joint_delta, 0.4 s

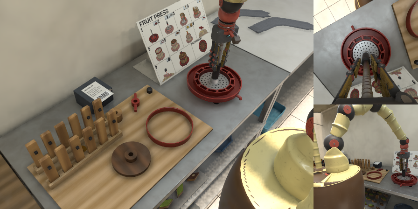R joints 28 28 35 78 1 39 -13, 576 -291 137, 0 1 -100, 27 96 1, 35. Torso joints 343. Base. Camera -13 509 884, 54 -43 -72, -61 -79 1

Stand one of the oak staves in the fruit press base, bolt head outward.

R500497500502500501500509 B500500500
